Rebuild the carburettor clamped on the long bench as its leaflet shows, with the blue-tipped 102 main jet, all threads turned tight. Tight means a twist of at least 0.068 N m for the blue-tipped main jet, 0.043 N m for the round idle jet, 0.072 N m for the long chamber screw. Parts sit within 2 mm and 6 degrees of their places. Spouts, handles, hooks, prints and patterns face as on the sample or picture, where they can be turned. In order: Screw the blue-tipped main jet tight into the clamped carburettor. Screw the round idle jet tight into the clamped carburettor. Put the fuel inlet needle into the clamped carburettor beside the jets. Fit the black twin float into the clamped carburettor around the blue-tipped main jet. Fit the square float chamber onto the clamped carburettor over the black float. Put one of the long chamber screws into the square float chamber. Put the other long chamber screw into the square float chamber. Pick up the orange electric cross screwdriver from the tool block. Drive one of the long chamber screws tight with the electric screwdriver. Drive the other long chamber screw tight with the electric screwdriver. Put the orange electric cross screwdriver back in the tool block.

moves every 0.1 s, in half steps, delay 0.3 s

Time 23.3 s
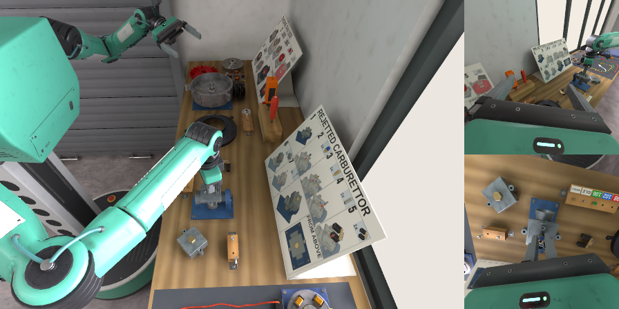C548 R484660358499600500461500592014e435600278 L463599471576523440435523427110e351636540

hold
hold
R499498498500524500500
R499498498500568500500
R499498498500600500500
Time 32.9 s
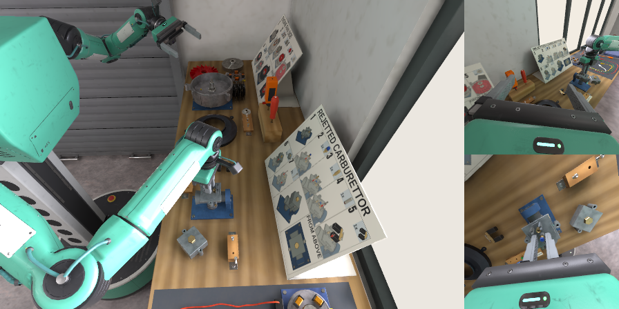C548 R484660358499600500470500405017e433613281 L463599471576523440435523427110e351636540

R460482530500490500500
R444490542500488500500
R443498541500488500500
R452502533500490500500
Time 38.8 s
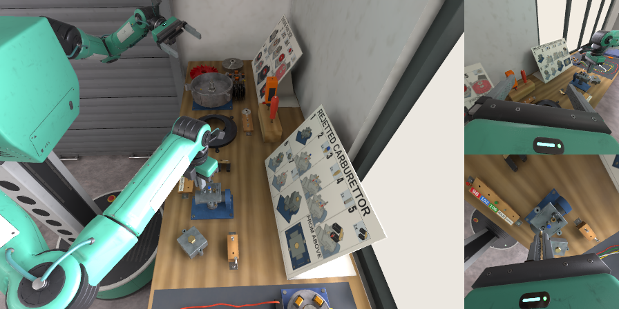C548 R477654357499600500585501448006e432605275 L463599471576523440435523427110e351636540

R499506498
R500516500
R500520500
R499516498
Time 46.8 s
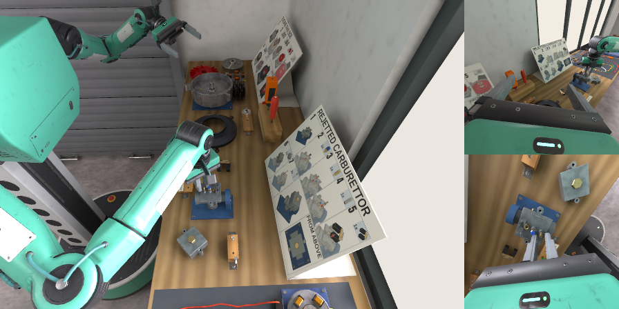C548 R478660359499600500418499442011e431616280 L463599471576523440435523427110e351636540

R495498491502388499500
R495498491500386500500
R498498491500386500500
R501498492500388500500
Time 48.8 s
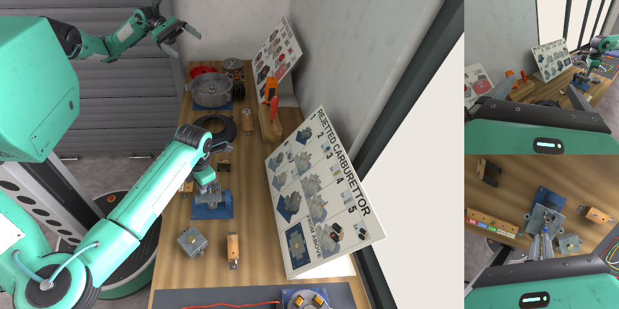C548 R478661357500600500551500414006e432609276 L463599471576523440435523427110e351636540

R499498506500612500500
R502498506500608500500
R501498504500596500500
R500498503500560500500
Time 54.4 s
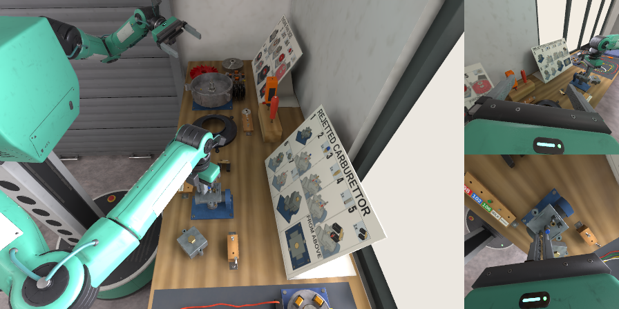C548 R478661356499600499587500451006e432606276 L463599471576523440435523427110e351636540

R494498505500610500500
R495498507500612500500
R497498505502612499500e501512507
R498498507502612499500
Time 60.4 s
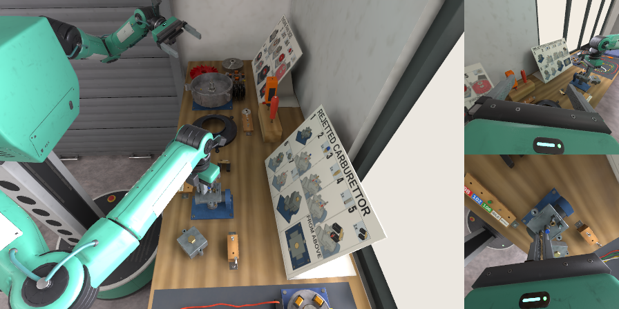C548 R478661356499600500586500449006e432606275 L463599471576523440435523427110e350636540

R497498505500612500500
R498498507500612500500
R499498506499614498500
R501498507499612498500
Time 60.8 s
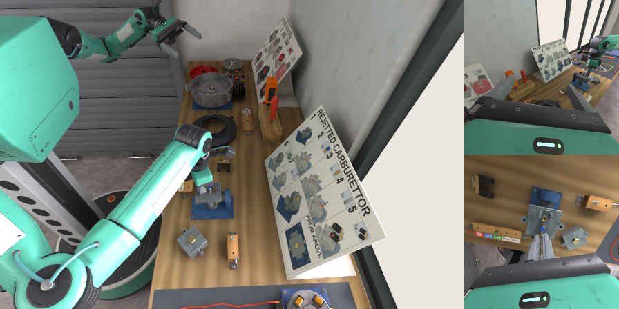C548 R477661357499600500532500405006e432609276 L463599471576523440435523427110e351636540

R502498506500608500500
R503498503502596499500
R501498502502560499500
hold
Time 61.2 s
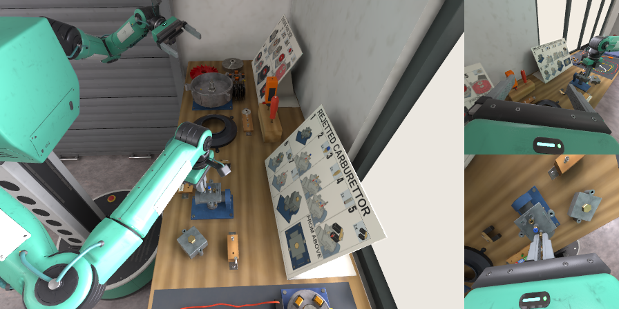C548 R477661358499600499451499413006e432612278 L463599471576523440435523427110e351636540

hold
R497498500500500500500
hold
hold
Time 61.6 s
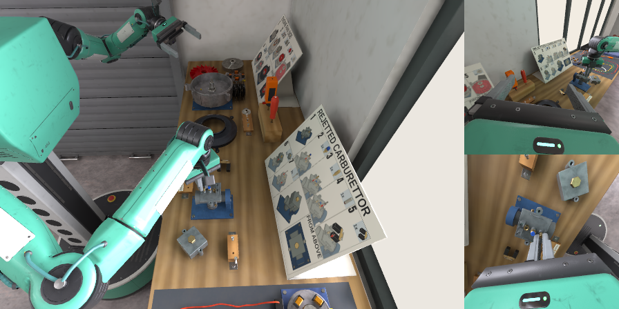C548 R478661359499600500417499444006e432615279 L463599471576523440435523427110e351636540

R497498500500500500510
R497498500500500500505
R499498498500492500500
R496498495500456500500
R495498494500416500500
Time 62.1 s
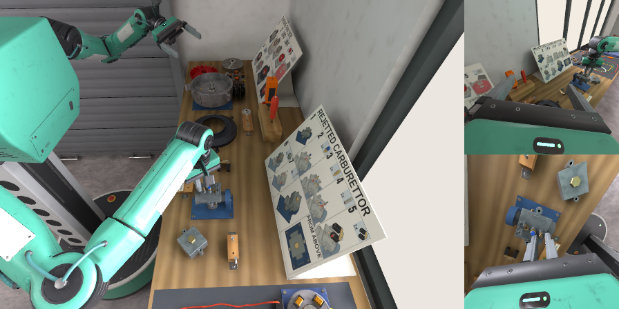C548 R478661359499600500417499444014e432615279 L463599471576523440435523427110e351636540

R494498492500394500500
R494498492500388500500
R497498493500388500500
R498498491501388502500
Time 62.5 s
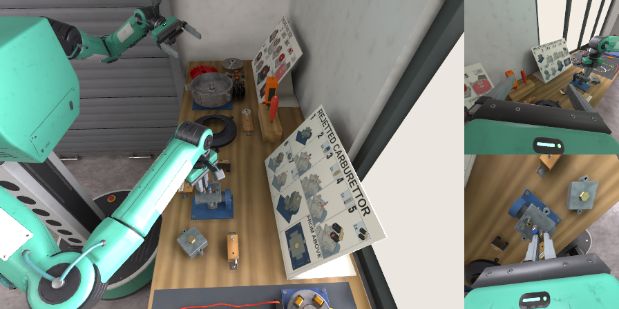C548 R478661359499600499447499415011e432613279 L463599471576523440435523427110e351636540

R500498490501388502500
R502498490500388500500
R501498492500392500500
R501498494500404500489
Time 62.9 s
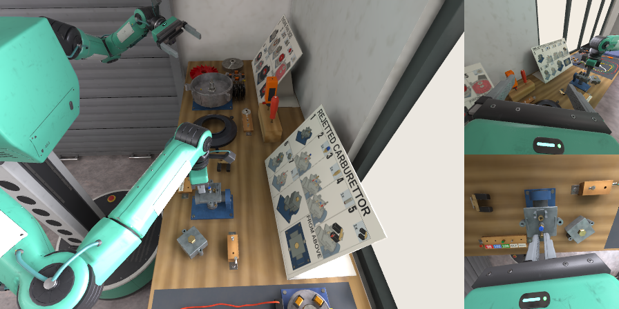C548 R477660357499600500527500404011e432609277 L463599471576523440435523427110e351636540

R502498496502440499500
hold
R499498498500496500500
R497498500500506500500
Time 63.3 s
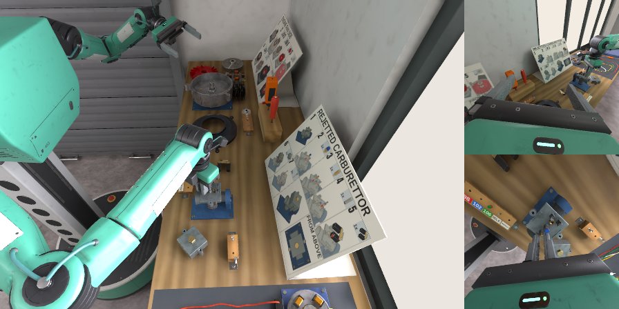C548 R478660356500600499585500447006e432606276 L463599471576523440435523427110e351636540

R496498501500544500500
R494498502500586500500
R494498505502606499500
R495498507502610499500
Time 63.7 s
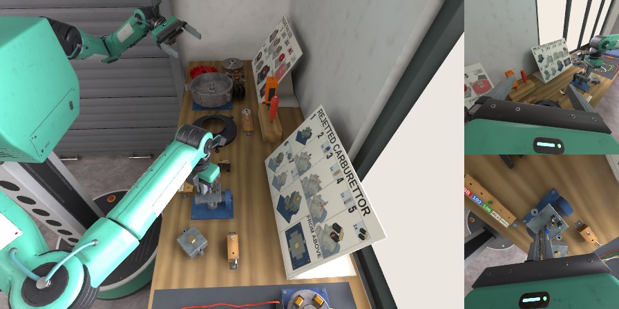C548 R478660356500600500584500446006e432606275 L463599471576523440435523427110e351636540

R497498505500612500500
R498498507500614500500e502512509
R498498507502614499500
R501498507502612499500
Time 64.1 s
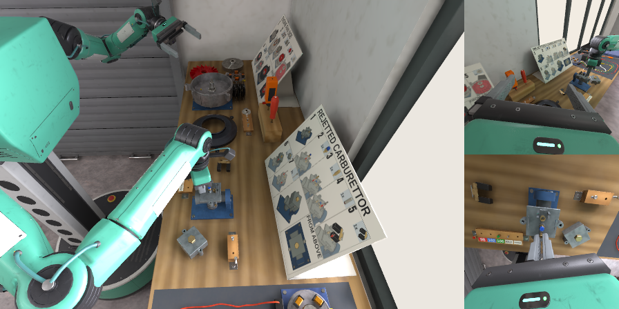C548 R477660357499600500522500403006e432609276 L463599471576523440435523427110e351636540

R502498506500608500500
R501498504500596500510
R501498502500560500505
hold
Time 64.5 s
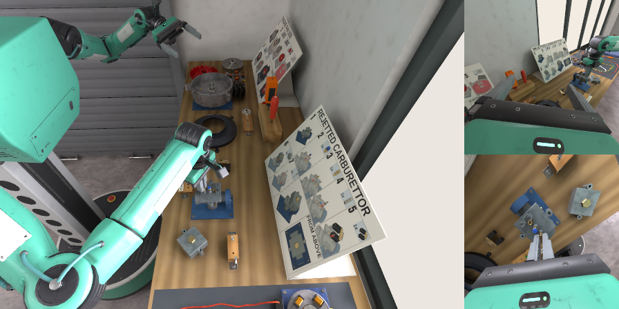C548 R478660359499600500443499418006e432612278 L463599471576523440435523427110e351636540

hold
R496500498500492500500
R495500497500456500500
R495498494502416499500
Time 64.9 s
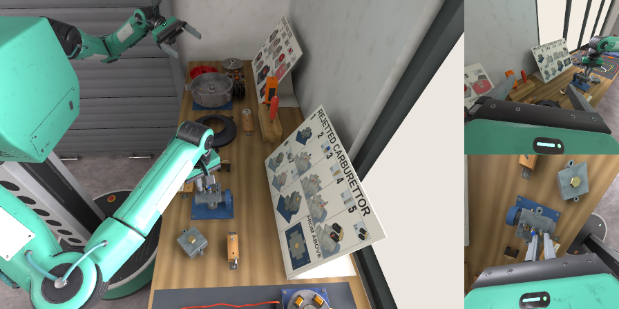C548 R478660359499600500417499444011e432615279 L463599471576523440435523427110e351636540

R494496492502394499500
R494498492500388500500
R497498493500388500500
R498498491500388500500
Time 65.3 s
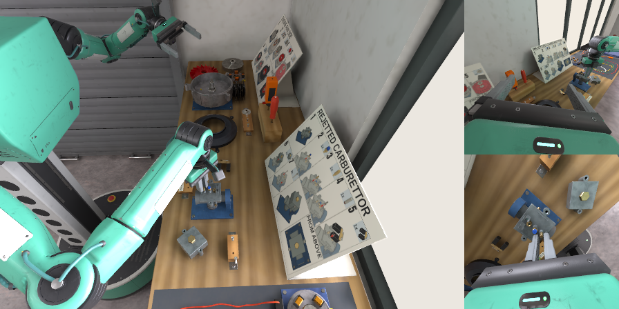C548 R478660359499600500447500415011e432613278 L463599471576523440435523427110e351636540

R500500490500386500500
R501498492500388500500
R502498493500392500500
R503498495500404500489
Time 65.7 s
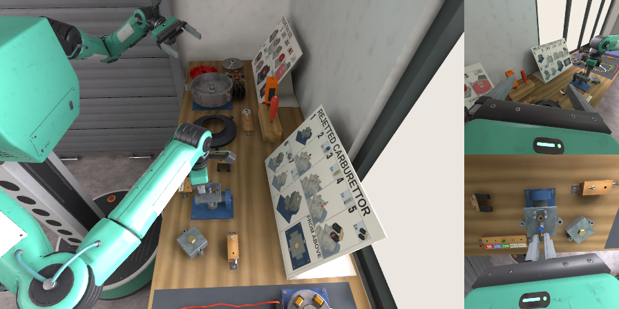C548 R477660357499600500528500404011e432610277 L463599471576523440435523427110e351636540

R502498496500440500500
hold
hold
R497498500502508499500
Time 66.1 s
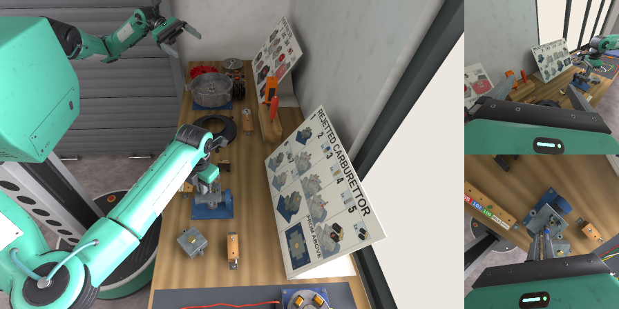C548 R478661356499600499585500447006e432606276 L463599471576523440435523427110e351636540

R496498501502544499500
R494498502500584500500
R493498503500606500500e500508503
R494498505502612499500
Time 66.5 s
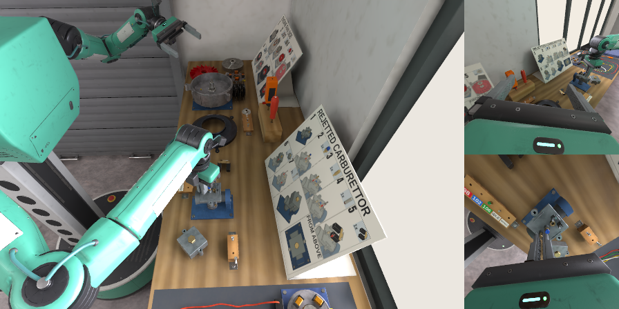C548 R478661356500600500584500446006e432606275 L463599471576523440435523427110e351636540

R495498507500612500500
R498498507500612500500
R498498507502612499500
R499498506502612499500
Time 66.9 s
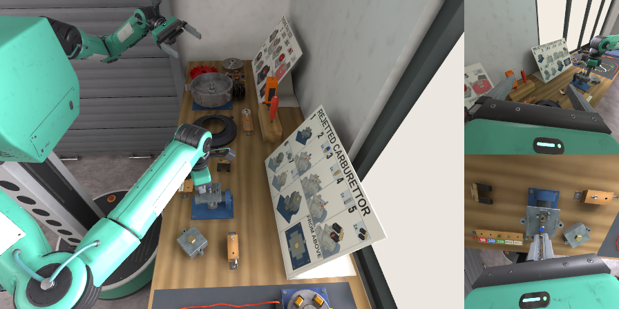C548 R477661357499600500532500405006e432608276 L463599471576523440435523427110e351636540

R502498506500608500500
R501498504500596500500
R500498503502560499500
hold
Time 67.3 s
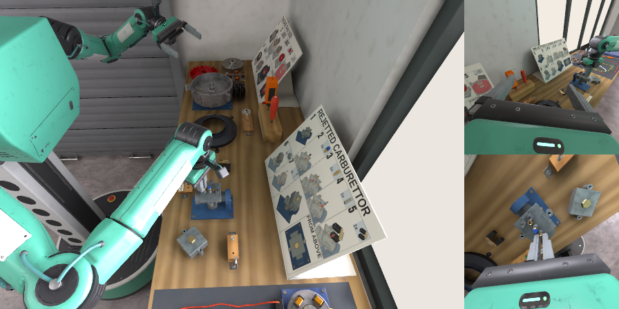C548 R478661359499600500443499418006e432612278 L463599471576523440435523427110e351636540

R498498501500504500500
hold
hold
R497498500500498500510
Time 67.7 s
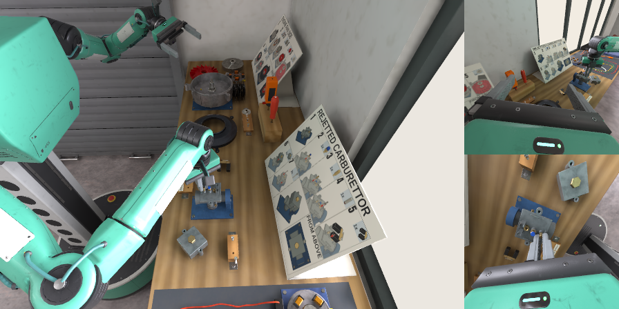C548 R478661359499600500417499444006e432615279 L463599471576523440435523427110e351636540

R497498500502498499505
R497498500502492499500
R495498497500456500500
R495496494500416500500
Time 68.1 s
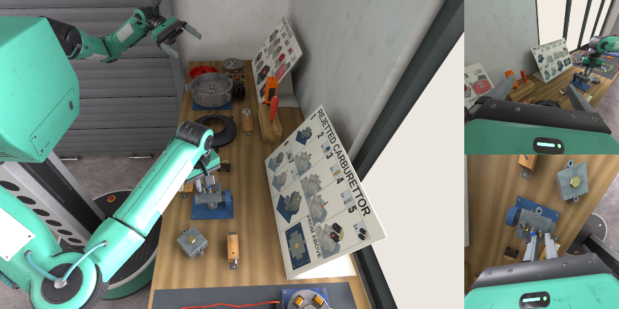C548 R478661359499600500417499444013e432615279 L463599471576523440435523427110e351636540

R494496492500394500500
R494498492500388500500
R497498493500386500500
R498500491500388500500
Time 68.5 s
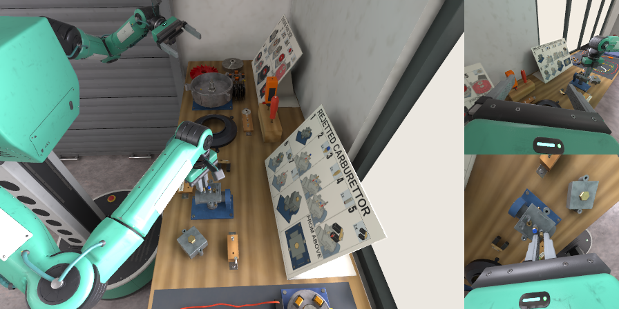C548 R478660359499600500447500415011e432613279 L463599471576523440435523427110e350636540

R500500490500388500500
R500498490502388499500
R501498492502392499500
R502498493500404500489
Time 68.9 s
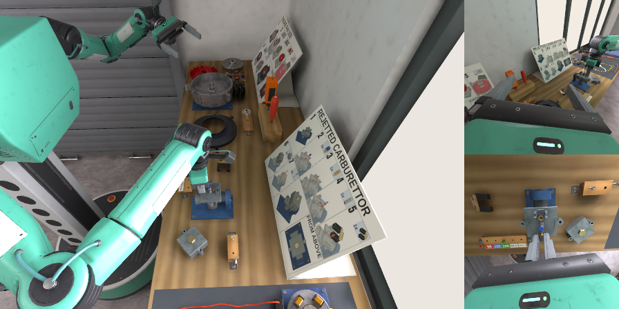C548 R477661357499600500527500404011e432609277 L463599471576523440435523427110e351636540

R502498496500440500500
hold
hold
R497498500500508500500
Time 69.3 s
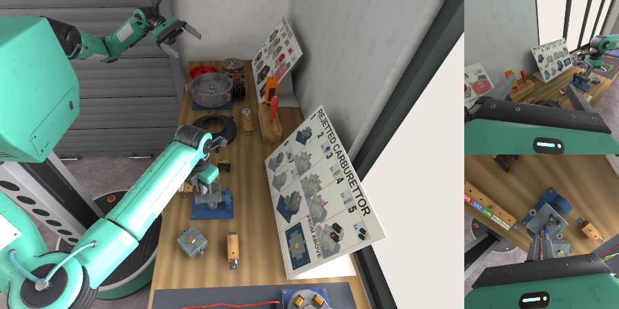C548 R478661356500600500585500447006e432606275 L463599471576523440435523427110e351636540

R496498501500544500500
R494498505500584500500
R494498505500606500500
R495498507500612500500e502508506
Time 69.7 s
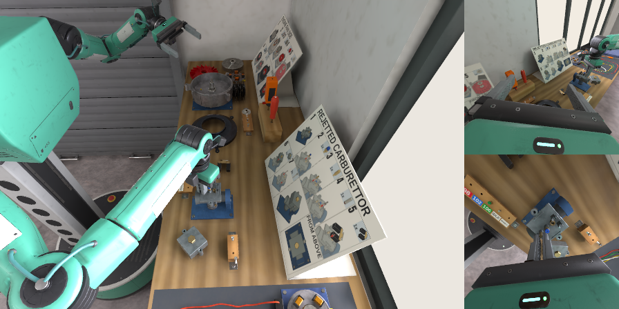C548 R478661356500600500586500449006e432606275 L463599471576523440435523427110e351636540

R495498507502612499500e501512507
R496498508502614499500
R498498507501614502500
R501498507501612502500
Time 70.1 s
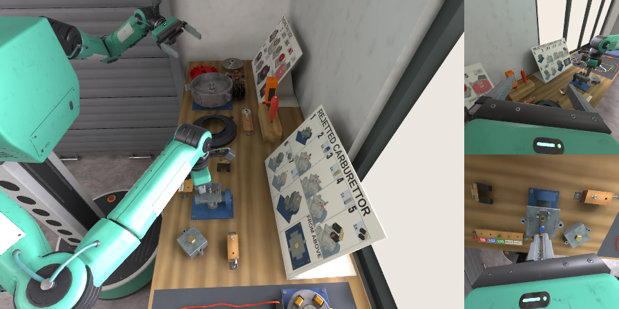C548 R477661357500600500522500402006e432608276 L463599471576523440435523427110e351636540

R502498506500608500500
R501498504502598499500
R500498503502560499500
R500498500500522500500
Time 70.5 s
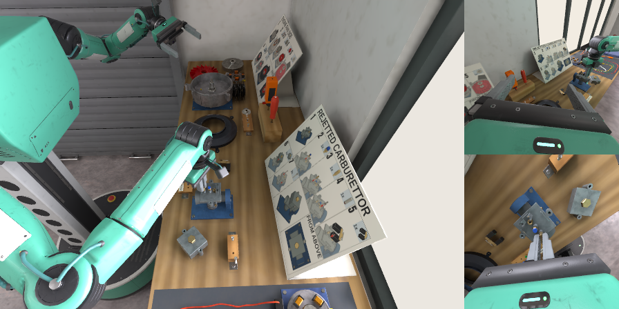C548 R477660359499600500443499418006e432612278 L463599471576523440435523427110e350636540

hold
hold
R499498498500500500510
R499498498500500500506
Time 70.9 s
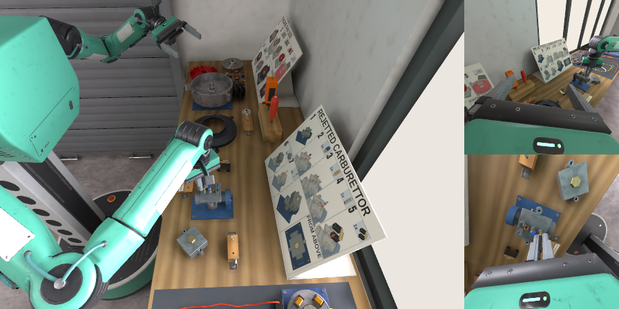C548 R478660359499600500417500444006e432615279 L463599471576523440435523427110e350636540

hold
hold
hold
hold
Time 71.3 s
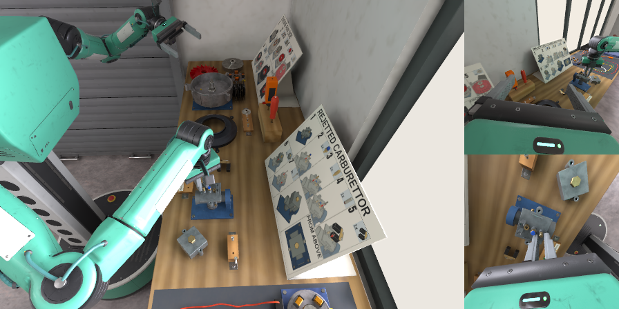C548 R478660359499600500417499444012e432615279 L463599471576523440435523427110e350636540

R496486498
R496476501499498498500
R492472506495492494500
R483474514487482490500
R475480523482476487500
R472488533481472482500e526464526
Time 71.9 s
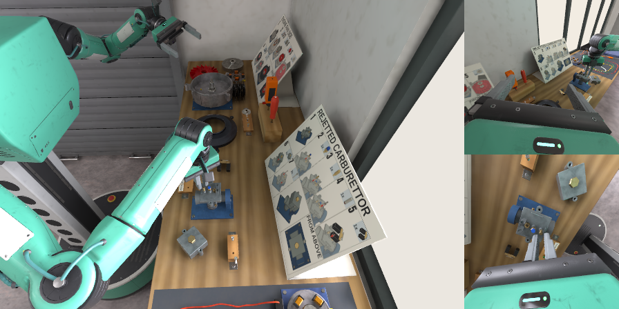C548 R478657360500600499418500443012e432614279 L463599471576523440435523427110e350636540

R469496535479470481500e528456529
R469496535481470479500e525466531
R469500532484472480500e519482531
R472502533485474478500
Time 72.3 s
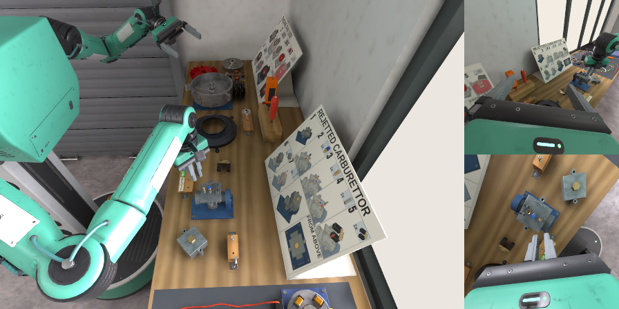C548 R473654365513598487430500429012e436608283 L463599471576523440435523427110e350636540

R472508533485472478500
R474514534487470477503
R477524532487470474500
R480532529487472474500e517484537
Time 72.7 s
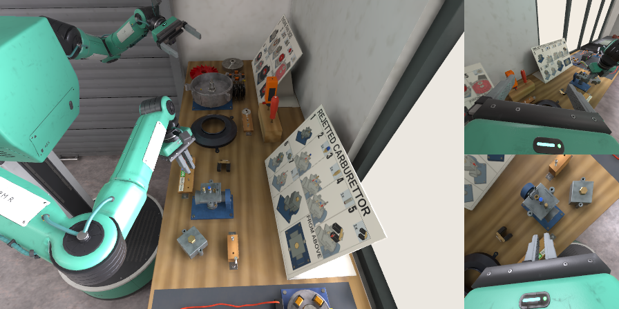C548 R467654373532593480446500416012e441603290 L463599471576523440435523427110e351636540

R486538524490472475500e518472535
R489540519492470473500e511486527
R491544515494470474500
R496546511494470474500
